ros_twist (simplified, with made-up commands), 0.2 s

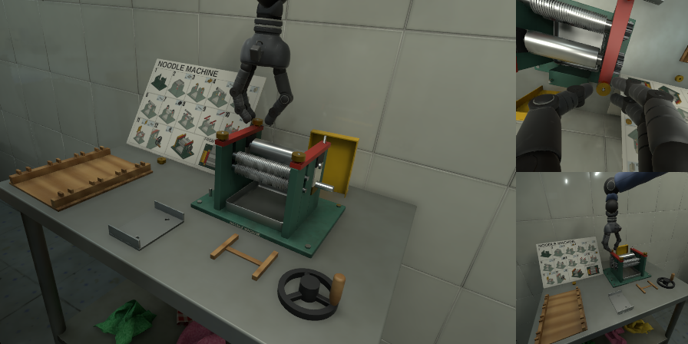R 800 -481 1003, 0 1 -100, 33 94 1, 29, tips 0 -27 177, 15 24 178, -15 25 178. Camera 60 -482 1193, 91 -1 -42, 3 -100 8

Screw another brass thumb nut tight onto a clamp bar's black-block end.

twist: {linear: {x: 0.006, y: -0.002, z: -0.001}, angular: {x: 0.00, y: 0.00, z: 1.86}}
gripper: {position: 0.029}
thumb: {thumb_x: 0.000, thumb_y: 0.000, thumb_z: 0.000}
index: {index_x: 0.000, index_y: 0.000, index_z: 0.000}
middle: {middle_x: 0.000, middle_y: 0.000, middle_z: 0.000}
